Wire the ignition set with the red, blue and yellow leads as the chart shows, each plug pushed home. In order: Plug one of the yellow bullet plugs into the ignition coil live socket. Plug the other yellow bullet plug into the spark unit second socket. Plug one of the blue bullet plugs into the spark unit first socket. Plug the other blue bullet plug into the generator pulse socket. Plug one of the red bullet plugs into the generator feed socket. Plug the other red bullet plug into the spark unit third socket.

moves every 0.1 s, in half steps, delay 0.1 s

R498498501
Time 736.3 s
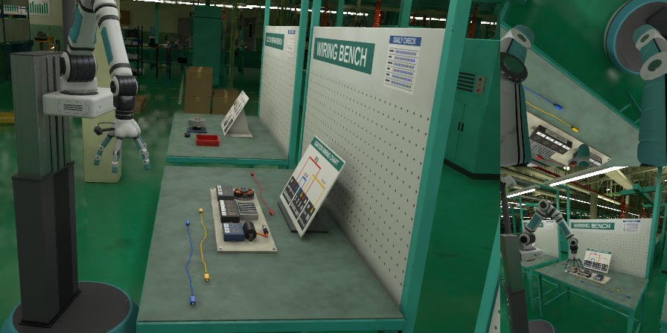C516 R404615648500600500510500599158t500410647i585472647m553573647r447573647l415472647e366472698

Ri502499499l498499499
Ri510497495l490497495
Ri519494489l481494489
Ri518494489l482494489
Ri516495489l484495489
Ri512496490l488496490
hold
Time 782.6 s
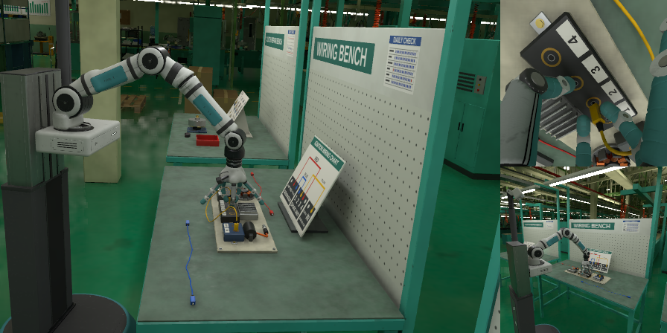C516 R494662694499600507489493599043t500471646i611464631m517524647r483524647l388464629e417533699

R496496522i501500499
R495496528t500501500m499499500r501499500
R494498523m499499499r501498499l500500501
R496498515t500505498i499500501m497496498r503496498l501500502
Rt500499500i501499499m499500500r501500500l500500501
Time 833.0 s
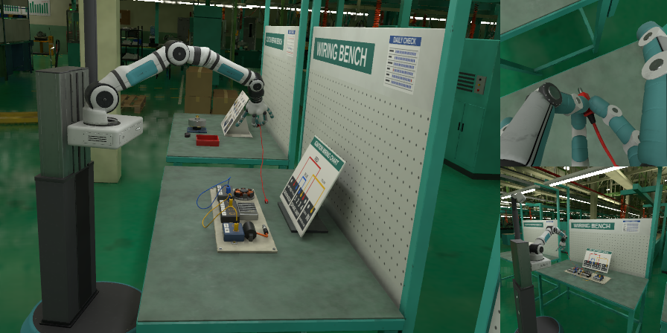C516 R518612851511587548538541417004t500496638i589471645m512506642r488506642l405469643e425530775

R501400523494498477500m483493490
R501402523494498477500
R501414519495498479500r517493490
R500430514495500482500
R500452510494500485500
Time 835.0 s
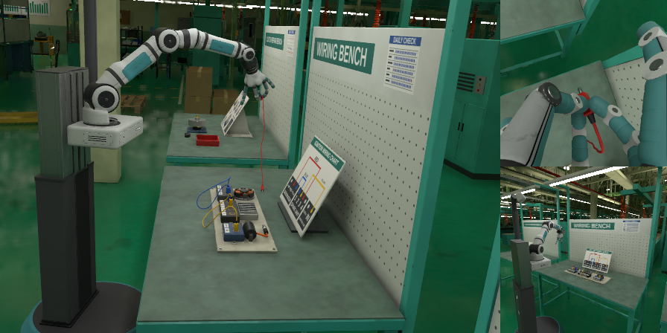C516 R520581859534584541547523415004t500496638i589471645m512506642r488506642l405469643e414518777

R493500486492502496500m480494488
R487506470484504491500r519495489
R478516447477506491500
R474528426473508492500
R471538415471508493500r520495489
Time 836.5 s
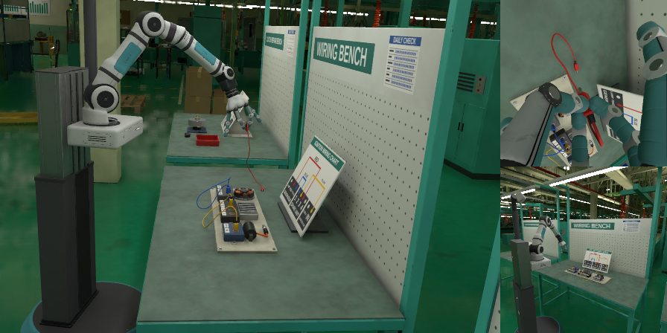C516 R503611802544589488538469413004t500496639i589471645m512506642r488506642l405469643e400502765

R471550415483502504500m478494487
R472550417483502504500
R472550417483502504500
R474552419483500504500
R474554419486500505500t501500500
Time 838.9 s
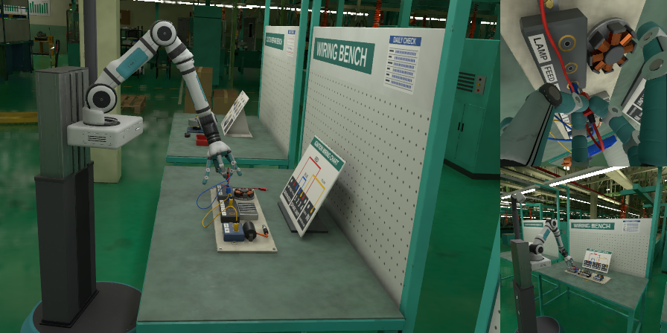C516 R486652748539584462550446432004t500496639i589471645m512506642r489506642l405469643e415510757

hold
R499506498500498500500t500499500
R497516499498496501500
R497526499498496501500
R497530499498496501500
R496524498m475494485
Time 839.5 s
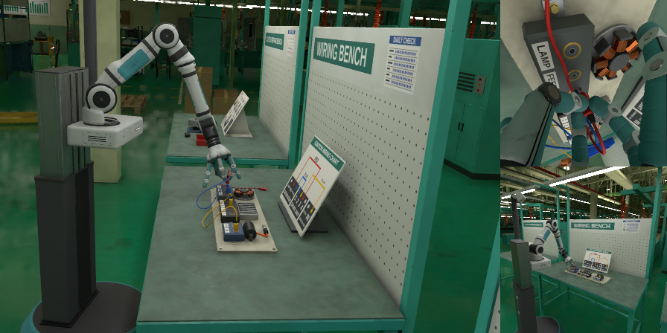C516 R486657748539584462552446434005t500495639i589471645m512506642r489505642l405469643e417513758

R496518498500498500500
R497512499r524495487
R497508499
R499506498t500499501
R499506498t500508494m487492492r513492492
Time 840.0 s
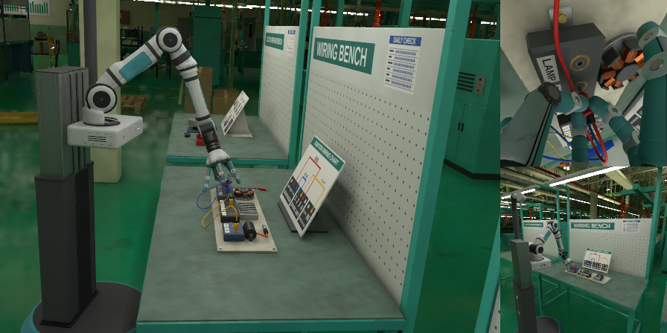C516 R486661748539584462553446435005t500495639i589471645m511506642r488505642l405469643e420516759

R496506501
R495506503
R498506504t500506496
R498508504
hold
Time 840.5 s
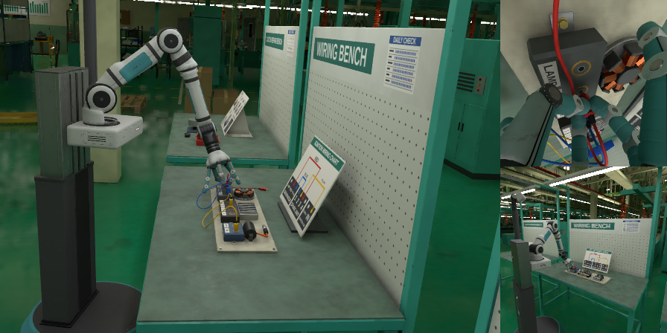C516 R486663749539584462553446435003t500498637i589471645m512505642r488505642l405469643e421517760

hold
Rr514492492
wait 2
R499500498503500505500t500502498i503499499m490492493r510492493l494498496
R498496497508502509500t500491504i512496493m497501498r503501498l493498496
R498494497513502513500t500480508i517494489m504511503r496511503l488496491
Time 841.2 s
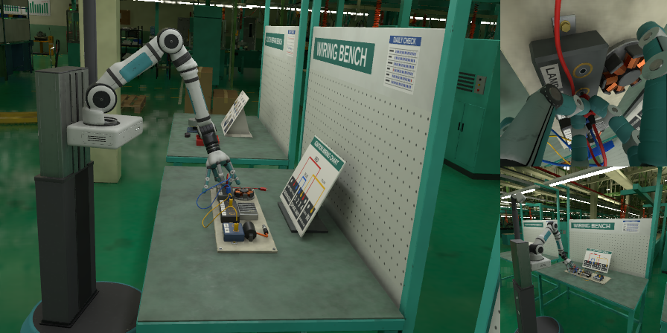C516 R486663749538585463554447434003t500498637i589471645m512505642r488505643l405469643e421517759

R499496498517502515500t500479508i515495490m506515504r493515504l485495488
R500494500518502516500t500482506i512496491m506516504r493516504
R497494499517502518500i509497493m502512503r498512503
R497496502517504518500t500495502i507498494m499505501r501506501l497499497
R495496503518504516500r502501500
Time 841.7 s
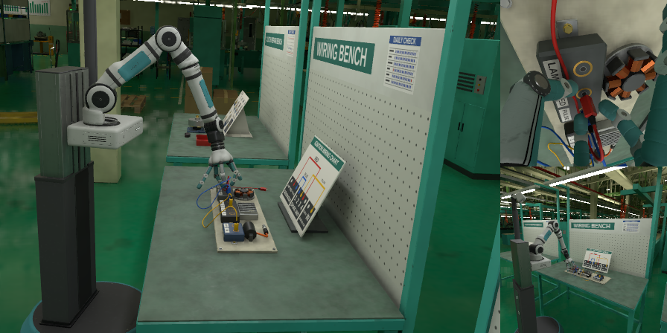C516 R486662749524594475558465427038t500475646i609465633m518521646r482521646l389464631e420515754

R495496503518502516500m499499500l499500499
R496496501517502518500r501499500l497499497
R497494502517502518500l497499497
R498494504517502515500
R496496505
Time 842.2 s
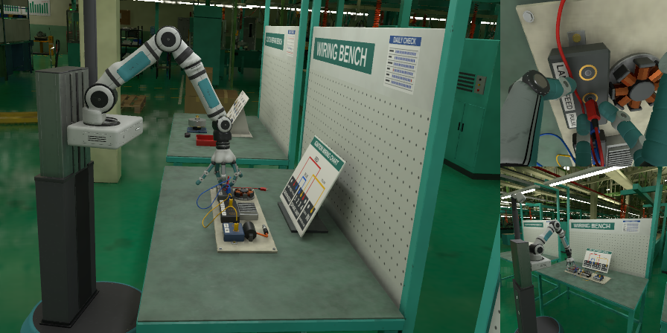C516 R485661751508599490560487421039t500473647i613463629m516522647r484522647l389464631e422515749

R494496502504500502500
R498488497
R505480489t500502500m499498500r501498500l499500499
R509476484t500502499m499498499r501498499
R510478483t500506498i497501503m497496498r503496498l500501500
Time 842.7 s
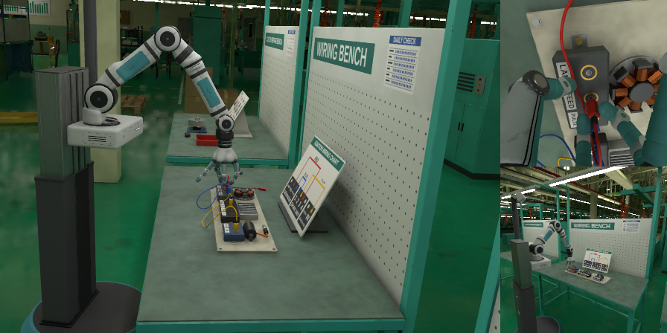C516 R485659751505600494560493420038t500473647i613463629m516522647r484522647l389464631e421515747

R510484483t500503500i500500501m498498500r502498500l498499498
R507492486t500504501m498497501r502497501
R503496491t500503501r502498501
Rt500502500m499498500
Rt500505498i499500500m497496498r503496498l499500499
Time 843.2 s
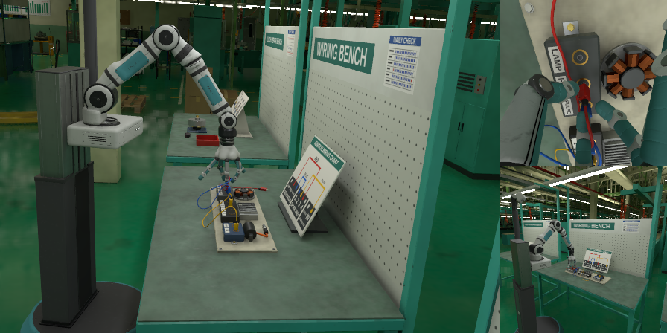C516 R487656748504600495560493420028t500478647i612464630m513518647r487518647l389464631e421514745

Rt500502500i501499499m499498500r501499500l499500499
Rt500504500m497496500r503496500
Rt500503501i503499497
Rt500504500m497496500r503496500
Rt500505500m497496500r503496500
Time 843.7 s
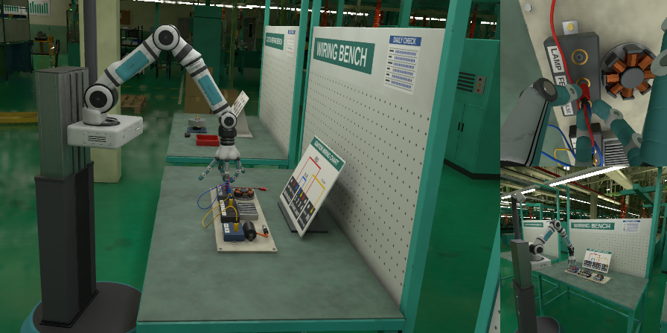C516 R487656748505600494560493420019t500483647i612463630m510514647r490514647l389464631e421514745

Rm497496500r503496500
Rt500503498m498497498r502497498
Rt500508496i499500500m495494496r505493496l501500500
R499502498t500501500i502499498m499499499r501499499l498499498
R497510499t500503498i502500498m497497498r503497498l499500499
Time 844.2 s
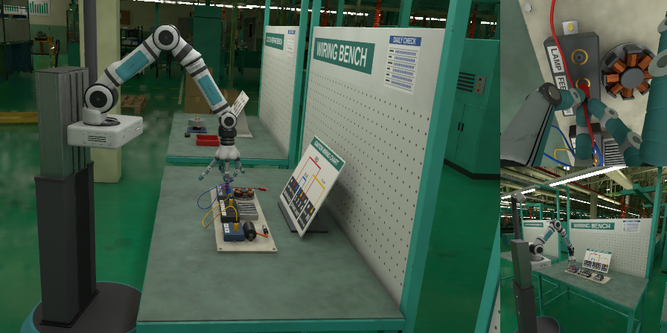C516 R487656748505600494560493420006t500490645i610464632m507509645r493509646l390464632e421514745

R494516499t500506496i500501500m496494496r505494496l501500500
R494518499t500509494i496502503m494493495r506493495l504502504
R493522500i495502504m495493496l506502505
R493524500t500509495i496501503l505502503
R493520500i498500501r505494496l504501503
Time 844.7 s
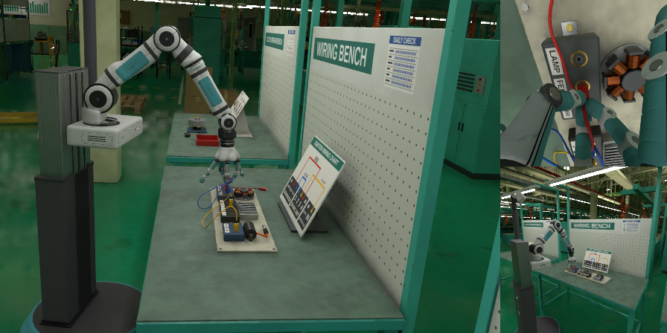C516 R487658748505600494560492420002t500491644i603467638m506507644r494507644l395466636e422515745

Rl503501502
Ri501500500l506502504
Rm495494496l503501502
Rl503501502
R494512499t500507496i503499498m496495497r505495497l499500500
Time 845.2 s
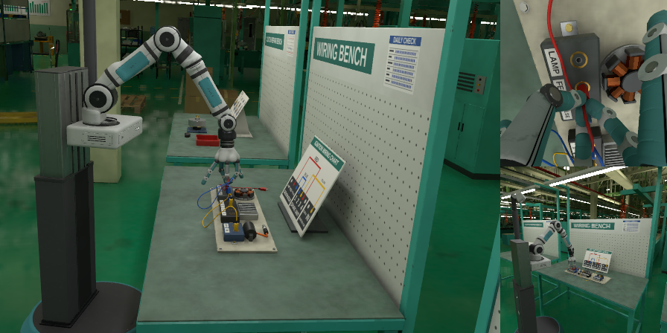C516 R488659748506600494560492420002t500491644i598468641m505507644r494507644l402468641e422515746

R496500498t500501499i507497495m499500500r501500500l494498495
R498492497t500494501i511496491m503505502r497505502l491497493
R498488497t500489502m506509502r494510502l486495489
R499482498t500492502i507498494m504506502r496506502
R496476498t500493502m504506502r495508502
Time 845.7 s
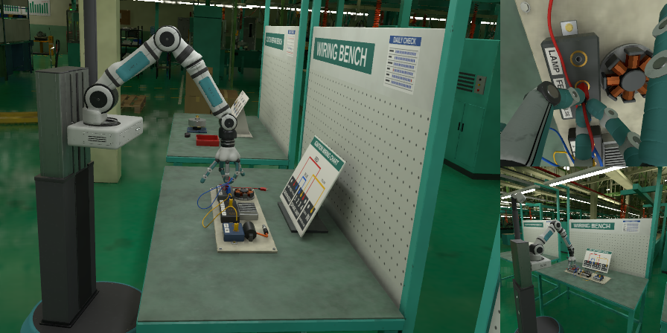C516 R488657748505600494560493420011t500486645i607465634m508511645r492510645l394466635e422515745

R499464498t500498501i504499496m502503501r498503501
R499450498t500495500m503504500r497505500
R499440498t500493500m505506500r496506500
R497430499t500490500i503499497m506508500r494508500
R497442499498492501500
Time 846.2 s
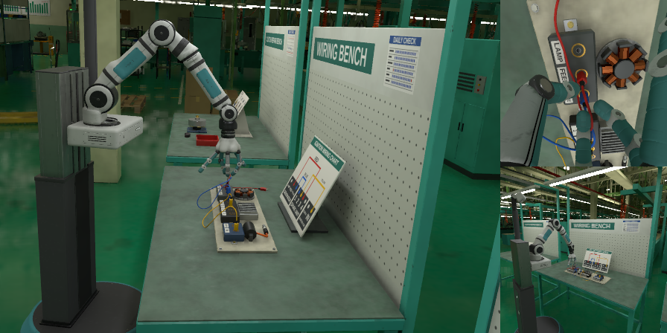C516 R488646747505600494560493420029t500477647i610464632m513518647r487518647l388463629e416509745

R497468499496476501500m503504500r497504500
R501488502492460498500
R502494503489452498500
R505494507487448499500
R507496510487444499500
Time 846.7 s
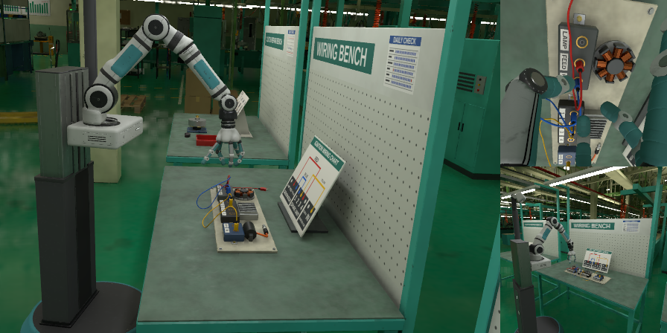C516 R488638748508599490579488440044t500470647i612464630m517524647r482524647l388463629e410505746

R509498513488444501500
R510500515487446502500
R511502517486446500500
R512504518487446502500
R514504520487446502500
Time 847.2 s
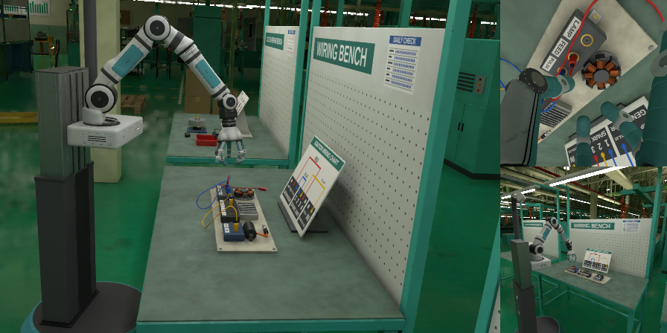C516 R492638752514598483598484490045t500470647i612464630m518524647r482525647l388463629e411506749

R516506520487446502500
R517508522487446502500
R520508525485448503500
R518510526485448503500
R518512526485446503500
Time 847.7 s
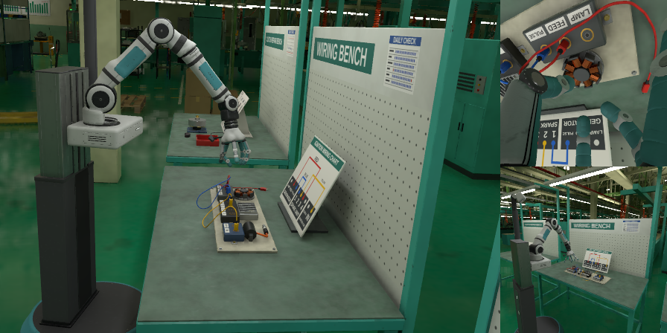C516 R497640758521596479590490543045t500470647i612464630m518524647r482525647l388463629e414508754

R520512525484446501500
R521512527482448502500
R522514529483448504500
R524514527483448504500
R522514529482448502500
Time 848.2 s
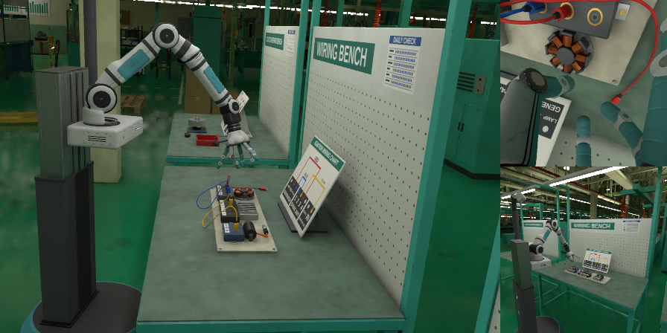C516 R504644766529593477557503582045t500470647i612464630m518524647r482525647l388463629e417513759

R522514529482446502500
R521518527481448504500
R522516526481448504500
R522518526481448504500
R522516526479448502500
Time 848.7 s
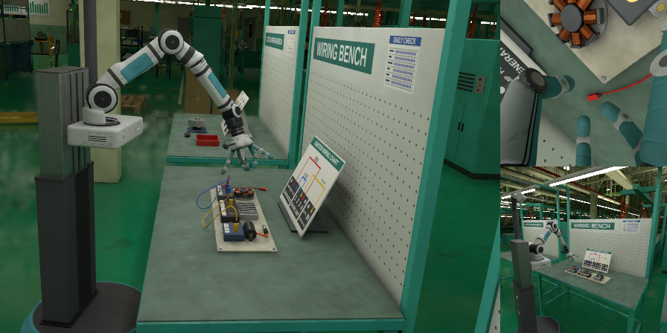C516 R510649775537590477509521597045t500470647i612464630m518524647r482525647l388463629e421519764

R520516525478448503500
R519516524478450503500
R517516522478450503500
R518516519476450504500
R517516518476450504500
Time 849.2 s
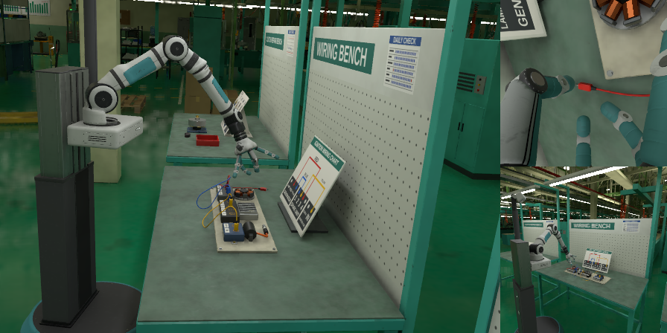C516 R517655782545587479462540583045t500470647i612464630m518524647r482525647l388463629e425525768

R514516517476450504500
R512514514476450504500
R511514509475450502500
R510512508475454502500
R505510504479462505500
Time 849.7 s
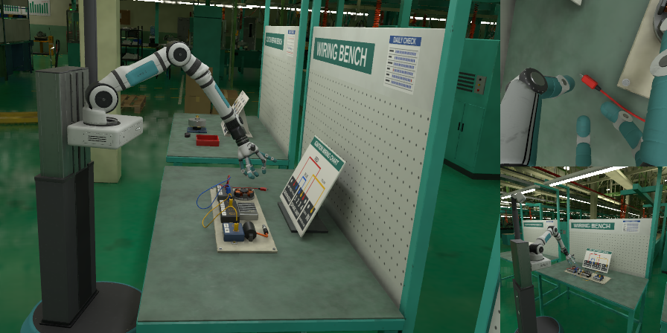C516 R522659787551584481428553544045t500470647i612464630m518524647r482525647l388463629e427531770

R501506502483470504500
R502504499487476502500
R500502500491482501500
R499500498494488502500
R498500497497494499500
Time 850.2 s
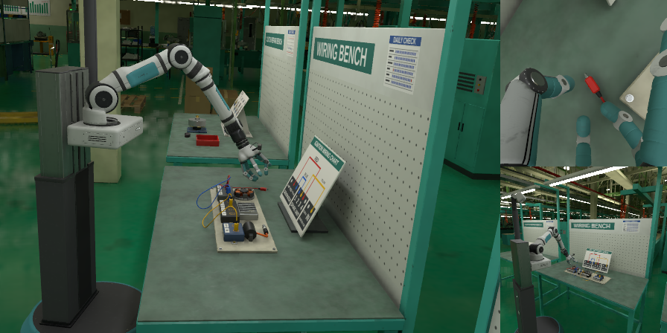C516 R523662788553583483418555513045t500470647i612464630m518524647r482525647l388463629e428533771

R499498498499498498500
hold
hold
hold
R510508490
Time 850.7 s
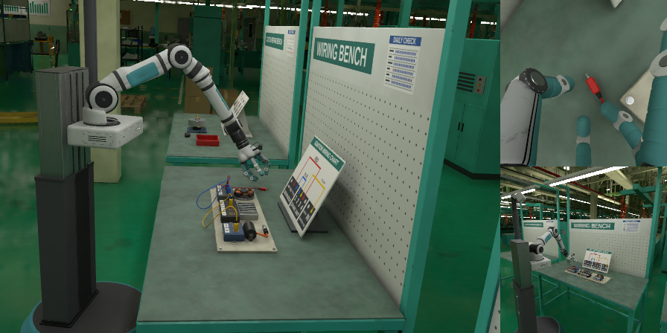C516 R523662788554583483418556510045t500470647i612464630m518524647r482525647l388463629e428533771

R525518483500498500500
R528528481500496500500
R525530483
R517530489
R505526494502498499500
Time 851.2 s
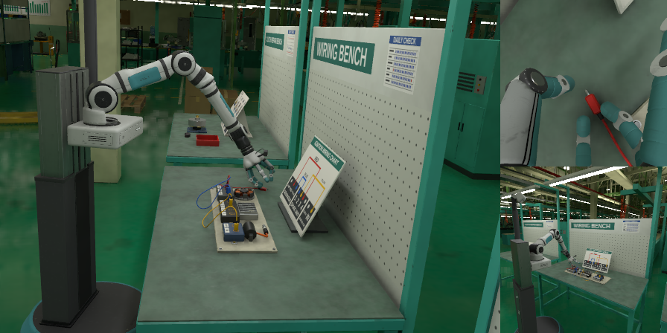C516 R530669784554583483417555509045t500470647i612464630m518524647r482525647l388463629e433539770

R501520497
R499512498t500503500i501499499m499498500r501498500
R496508498t500503499m499498499r500501500
R494508499t500507497i499500500m496496498r502499499l502501502
Rt500512495i497501503m493492496r505495498l506502505
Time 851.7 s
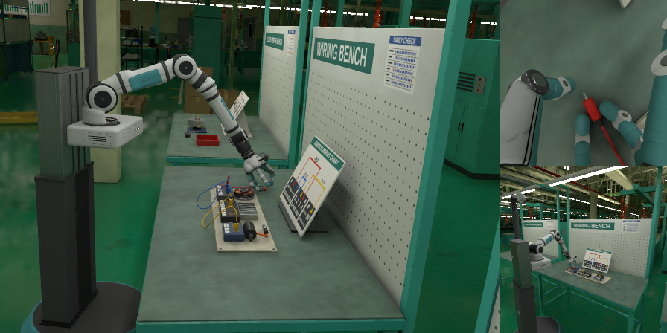C516 R530673784554583485417556508038t500472646i612463630m517522646r484519644l388463629e434543769

R493506497t500512495i494502505m493492496r506495498
R493504497t500512494i494502505m493491495r507494497l506502505
R492504498t500509495i494502505m493492495r506495497l506502505
R492504498t500507497i494502505m492492496r507495497l506502505
R492504498i494502504l506502504
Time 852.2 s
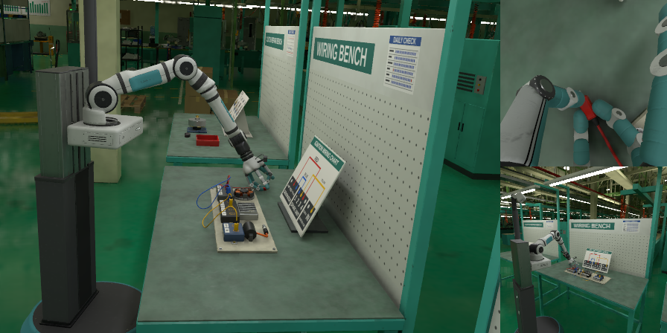C516 R529674784554583484417556508014t500489639i605466636m512512642r487510641l396466636e434544770

R494504499t500503500i494502504r507498498l506502504
R494504499t500503500m492496497r508498498l506502504
R493500497t500504499i495502503m491496496r509499498l507502504
R492496498i495502503r509498497
R494488499t500505498i495502503m490495495r510497496
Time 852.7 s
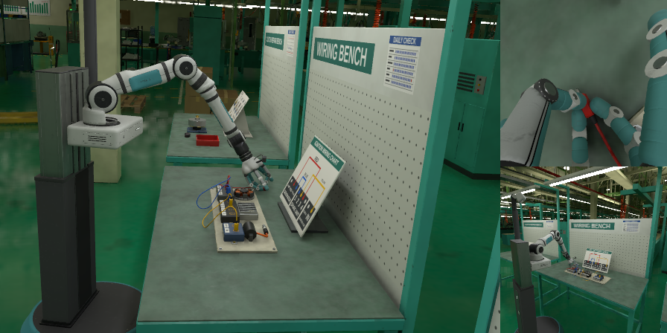C516 R528675784554583485417556508009t500492639i597468641m512509643r487508642l405469642e434543770

R496474498i496501502r510496496l503501502
R498458497m489495495l503501502
R499448498t500501500i497501501r511496495l503501501
R499450498l501501500
R497460499i497501501m488495494r512496494
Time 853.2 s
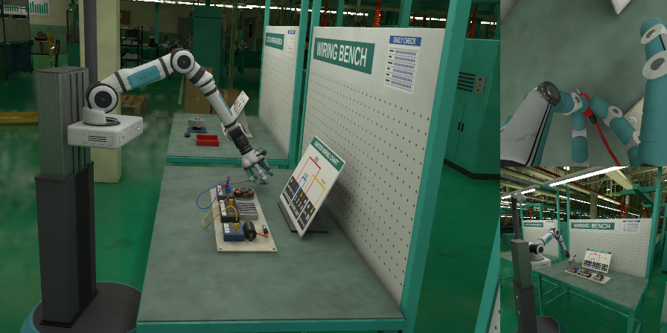C516 R528666784554583485417556508006t500495638i591470644m512508643r488507642l410470645e432537769

R499478498l501501500
R498492497m488496494
hold
Rm487496494
R497496499500502500500t500502498m486494492r514495492
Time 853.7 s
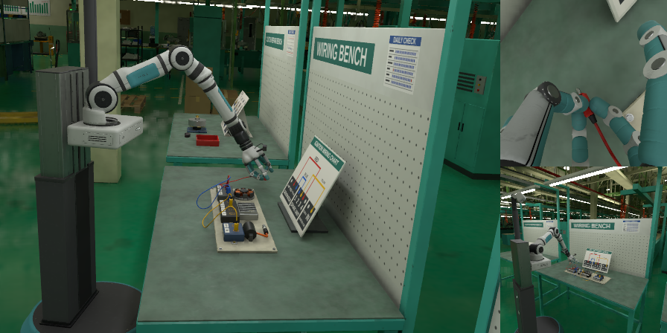C516 R528662784554583484417556508006t500495638i589471645m511508643r488507642l411471645e430534768

R497488495499508503500t500504497m485493491r515493491
R493480486501516504500
R488470465504526509500m484493491r516493491
R481466443505532514500t500502499
R473464424507536517500m484494490
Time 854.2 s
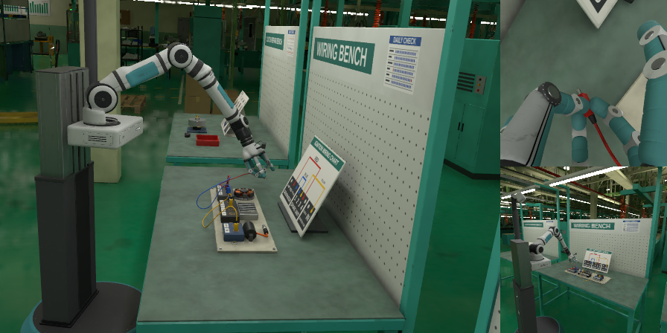C516 R526657778547586478417551522005t500497637i589471645m511507643r488507642l411472645e429532767

R468466410510540518500t500501500m483494490r517494490
R466468404512540518500
R464472401512536518500
R466476400512536518500
R466478400514536517500m482494490r518494490
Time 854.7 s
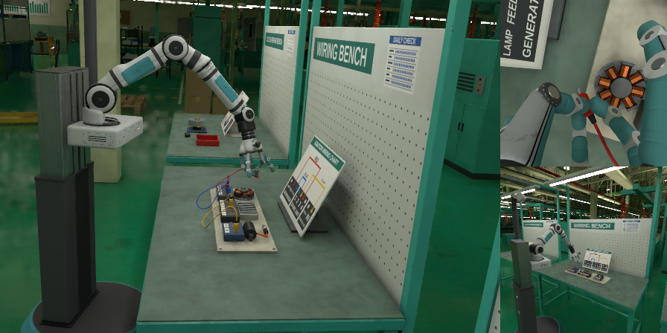C516 R517649753523594475424534555004t500497637i589471645m511507643r488507642l411471645e427523755

R465480398517536515500m482495490r518494489
R465482398520536515500
R466484397522538514500
R465488396525538512500t500500501m481495489r519494489
R462492395528538510500
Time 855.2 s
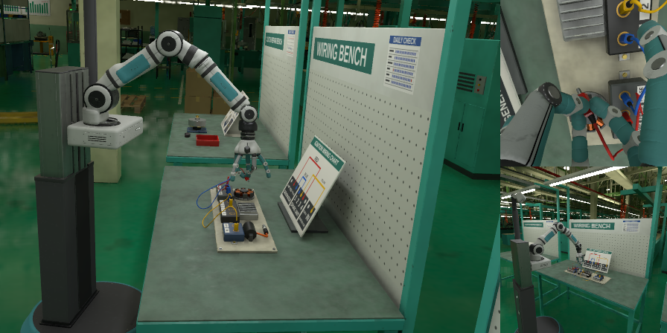C516 R507645726502599489445511583004t500497637i589471645m511507643r488507642l411472645e426519738

R463494397530540509500
R464500401532540507500m480495489r520494488
R466506407535538505500t500499500
R470512417539536500500
R474516426539534497500
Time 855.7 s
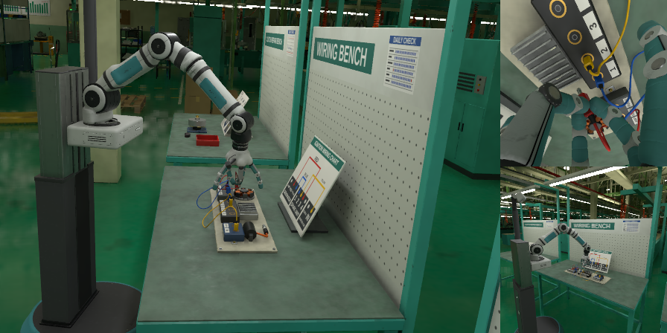C516 R498646700498598521480479596005t500497637i589471645m511507643r488507642l411472645e423521717

R477520445537528497500t500499501
R485520464531522496500m479495488r521494487
R491520480524516496500
R493516490519512496500t500499501
R495512496515508497500r522494487
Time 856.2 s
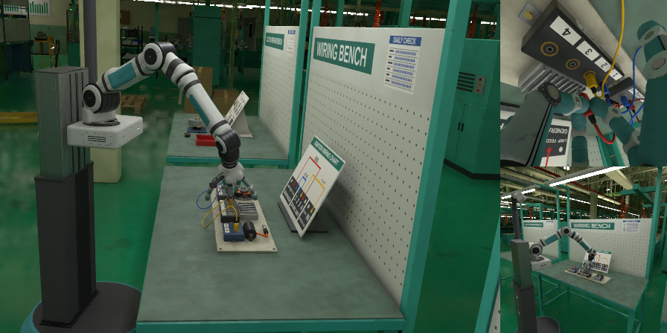C516 R494651689508587548499452588005t500496638i589471645m511507643r488506642l411472645e422529701

R496508498509506499500
R497502499503502498500m478495488
Rt500499501
R498498501500500500500r522494486
Rr523494486
R498500501
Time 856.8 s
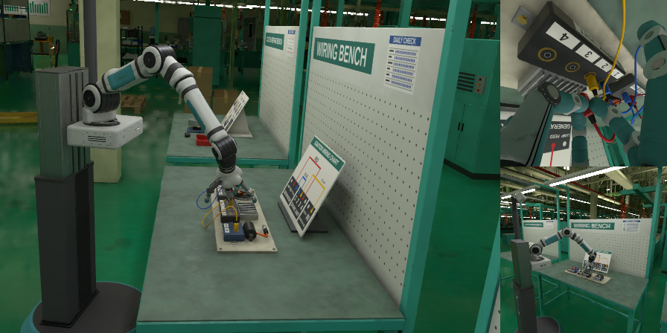C516 R494652689511584553501447584005t500495638i589471645m511507643r488506642l411472645e422532697

R498510501502498499500
R498522501503496498500
R498530501503498498500
R498528501503498498500m477495488
R497522499m477495487
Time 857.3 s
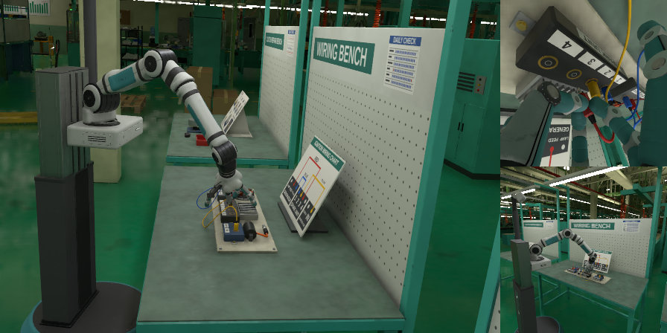C516 R494657689511583555500445583006t500495639i589471645m511507643r488506642l411472645e424536696

R497514499t500499501r524494486
R498510501
R498508501
R498506501r524494485
R499504498m476495487
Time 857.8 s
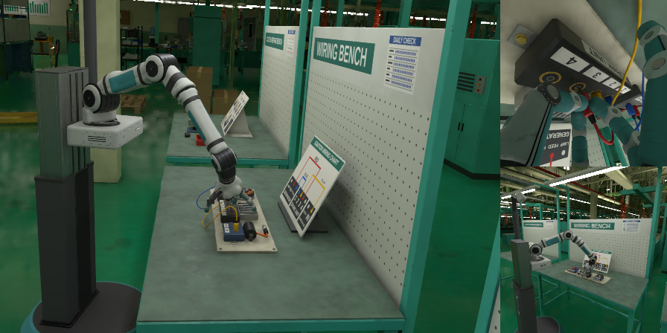C516 R494662689511582556499444583006t500494639i589471645m511507643r488506642l411472645e425540695

R499506496t500507494m489492492r512494493
R500506493
R500508493t500506495
R501508494t500501500m487493492
hold
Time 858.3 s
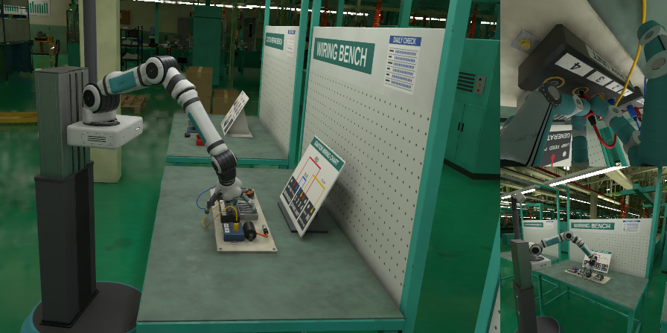C516 R494663688511582556499444583003t500499635i589471645m512506642r488506642l411472645e425541694

Rt500499501m486493492r513494493
hold
Rr513494492
Rm489495494r508494494
R497498499494500502500m496498498r503499498
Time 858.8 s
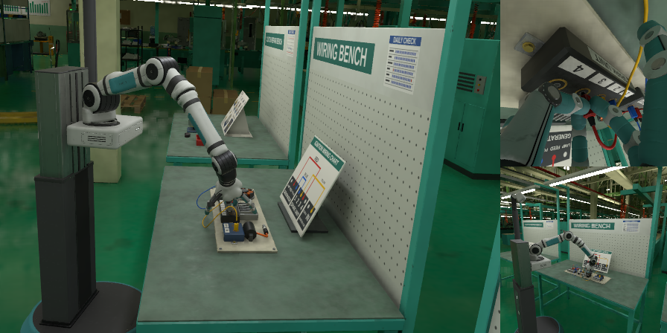C516 R494663688511582556499444583003t500498636i589471645m512506642r488506642l411472645e426542694

R497494499488500503500m500501500r500501500
R498494501481502504500t500499500
R499494503476502504500m500501500r500501500
R500494500475500505500t500498500m500501500r500501500
R499494498475500505500t500495501i502500499m501503500r499504500l498499499
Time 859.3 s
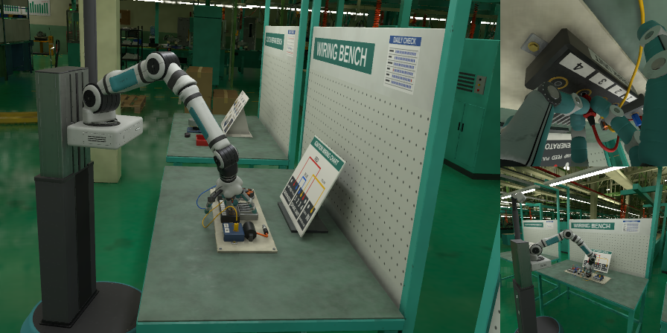C516 R494663687509589545501455589007t500497636i589471645m513507643r486506642l411472645e425537698

R501494497475502505500t500487505i509497495m503510501r497510502l491497495
R499494496476502507500t500484507i516495491m504513502r497513503l487496493
R498496497474502508500t500485507i516495490m502511503r498511503l483494490
R498494497474502508500t500489505i514495490r500506502l486495490
R499492498476500504500t500493503i509497493r500503502l489496492
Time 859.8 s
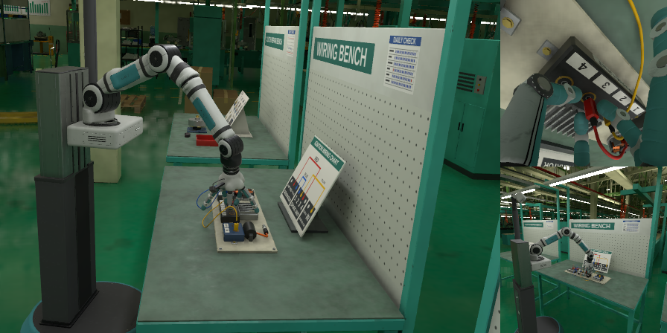C516 R494662685504597522504478597030t500481643i603467638m517519645r484518645l399467639e426531705

R501494497479500505500t500496502i506498495
R498496497488502503500i503499497r500501501l497499498
R498496497496500501500t500499501l496499496
R497488502i501500499
R500480510t500501500m499500501r501499500
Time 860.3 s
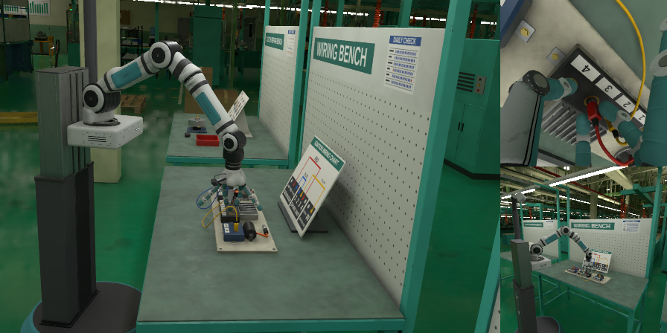C516 R494661684500600507505493600038t500474646i611464631m516521646r484521647l390464632e426528709

R500476517t500503500m497498501r502498500
R499478520t500503499i502499498m498499500r502498499l500500501
R499484520t500501500i503499497m499499500r501499500l499500500
R499490516t500503500m498497500r502497500
R500494510t500504500m497496500r502497500
